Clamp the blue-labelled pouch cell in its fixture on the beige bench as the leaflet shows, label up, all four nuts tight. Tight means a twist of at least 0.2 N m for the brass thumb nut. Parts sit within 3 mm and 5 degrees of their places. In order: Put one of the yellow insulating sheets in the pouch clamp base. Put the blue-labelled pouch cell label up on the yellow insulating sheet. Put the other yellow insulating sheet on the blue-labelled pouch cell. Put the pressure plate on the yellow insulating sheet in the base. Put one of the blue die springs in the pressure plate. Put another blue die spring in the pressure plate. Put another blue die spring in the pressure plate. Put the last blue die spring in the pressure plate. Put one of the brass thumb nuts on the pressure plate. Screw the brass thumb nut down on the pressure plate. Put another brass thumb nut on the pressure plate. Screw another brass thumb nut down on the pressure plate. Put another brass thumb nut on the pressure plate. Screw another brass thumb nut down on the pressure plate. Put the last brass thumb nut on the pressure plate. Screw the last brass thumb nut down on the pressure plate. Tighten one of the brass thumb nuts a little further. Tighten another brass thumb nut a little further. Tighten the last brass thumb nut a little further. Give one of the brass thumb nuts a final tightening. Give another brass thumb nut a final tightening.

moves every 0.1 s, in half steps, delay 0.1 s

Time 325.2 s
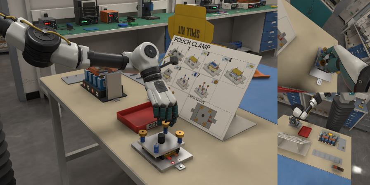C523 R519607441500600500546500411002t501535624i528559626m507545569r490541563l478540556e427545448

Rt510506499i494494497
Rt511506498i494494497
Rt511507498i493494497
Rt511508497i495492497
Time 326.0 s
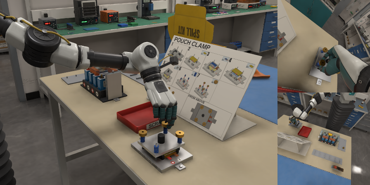C523 R519608441500600500546500411010t514529624i515564625m507545569r490541563l478540556e427545448

Rt499496500
Rt494498500i505502500
Rt489502500i511498500
Rt485506500i514494500
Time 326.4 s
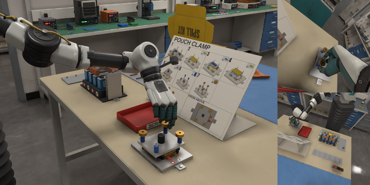C523 R520607441500600500546500411016t513525624i517569625m507545569r490541563l478540556e427545448

R494496500t489508500i511492500
Rt496508499i504492499
Rt504510499i497491498
Rt509510499i494490498
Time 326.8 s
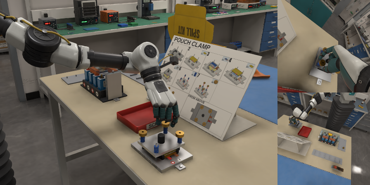C523 R519607441500600500546500411003t499534624i531560625m507545569r490541563l478540556e427545448

Rt509506500
Rt509505500i496494498
Rt509505499i495494497
Rt510505499i494495497
